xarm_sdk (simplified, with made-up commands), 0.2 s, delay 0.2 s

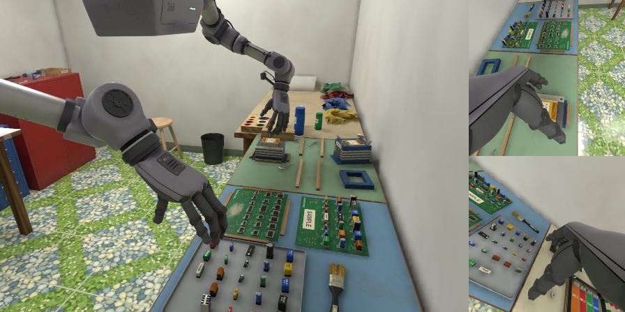R 219 -350 1000, 0 0 -100, 100 0 0, 96, tips 15 -12 123, 26 105 124, 5 106 125, -16 106 122, -40 102 103. L 217 450 937, -47 11 -87, -47 81 36, 96, tips 15 12 123, 26 -105 124, 5 -106 125, -16 -106 122, -40 -102 103. Base. Camera 419 -754 1316, -25 88 -40, 96 27 -2
right.set_servo_cartesian([219.1, -350.4, 999.6, -179.9, 0.2, 89.8])
right.set_gripper_position(850)
right.move_thumb(15.0, -12.1, 123.1)
right.move_index(25.9, 105.4, 124.4)
right.move_middle(5.0, 106.3, 125.3)
right.move_ring(-16.1, 106.2, 121.7)
right.move_little(-39.7, 102.0, 103.2)
left.set_servo_cartesian([216.7, 449.6, 936.7, 157.9, -19.5, -142.1])
left.set_gripper_position(850)
left.move_thumb(15.2, 12.0, 123.1)
left.move_index(25.9, -105.4, 124.3)
left.move_middle(5.0, -106.4, 125.1)
left.move_ring(-16.1, -106.0, 121.7)
left.move_little(-39.7, -101.8, 103.0)
base.move(0.0, 0.0, 0.0)

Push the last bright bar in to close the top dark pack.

right.set_servo_cartesian([218.9, -350.6, 999.7, -179.9, 0.2, 89.8])
right.move_thumb(15.0, -12.0, 123.1)
left.set_servo_cartesian([225.3, 455.7, 916.6, 173.8, -9.5, -168.5])
left.set_gripper_position(845)
left.move_thumb(15.6, 11.9, 123.2)
left.move_index(26.2, -104.7, 124.3)
left.move_middle(5.0, -106.5, 125.1)
left.move_ring(-16.2, -105.9, 121.6)
left.move_little(-39.8, -101.4, 103.3)
base.move(0.0, 0.1, 0.0)
